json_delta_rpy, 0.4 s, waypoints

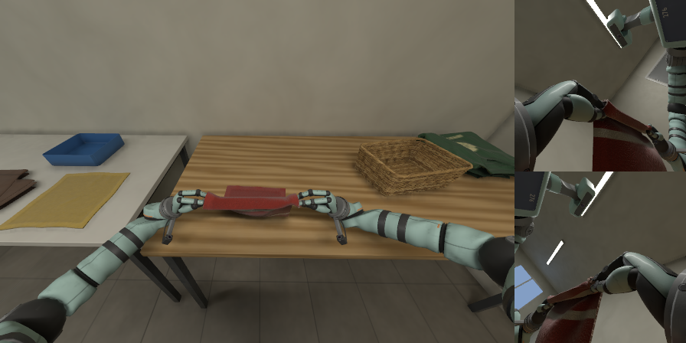R 466 -111 200, 0 100 0, -17 0 98, 0, tips 12 35 105, 18 40 105, 3 42 106. L 467 125 199, 0 -100 0, 18 0 -98, 0, tips 10 -41 104, 19 -40 105, 3 -39 104. Base. Head 0 30. Camera 171 0 545, 77 0 -64, 0 -100 0

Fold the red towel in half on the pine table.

{"right": {"position": {"x": 1.8, "y": -0.5, "z": 5.4}, "rotation": {"roll": 0.0, "pitch": -8.7, "yaw": 0.2}, "thumb": {"thumb_x": 6.4, "thumb_y": 38.7, "thumb_z": -22.7}, "index": {"index_x": -4.2, "index_y": -23.0, "index_z": -13.4}, "middle": {"middle_x": 1.6, "middle_y": -13.6, "middle_z": -7.9}}, "left": {"position": {"x": 1.6, "y": 2.2, "z": 4.9}, "rotation": {"roll": 0.1, "pitch": -8.3, "yaw": -0.4}, "thumb": {"thumb_x": 7.1, "thumb_y": -32.0, "thumb_z": -19.7}, "index": {"index_x": -4.7, "index_y": 23.6, "index_z": -14.2}, "middle": {"middle_x": 1.6, "middle_y": 9.4, "middle_z": -6.0}}, "base": {"forward": -0.2, "left": 0.0, "turn_left": 0.0}, "head": {"pan": 0.0, "tilt": 0.1}}
